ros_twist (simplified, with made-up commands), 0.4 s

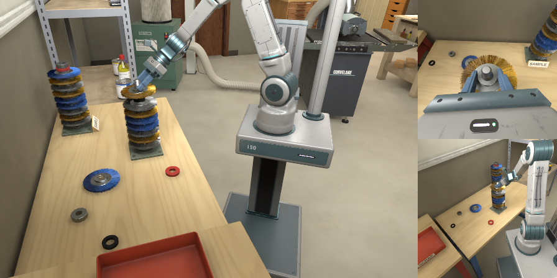R 122 -542 307, 53 -55 -64, -72 -70 0, 44. Base. Camera 1102 28 730, -82 -23 -52, -28 96 1

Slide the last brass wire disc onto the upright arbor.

twist: {linear: {x: 0.000, y: 0.000, z: -0.052}, angular: {x: 0.01, y: 0.00, z: 0.00}}
gripper: {position: 0.070}
cmd_vel: {linear: {x: 0.000, y: 0.000}, angular: {z: 0.000}}
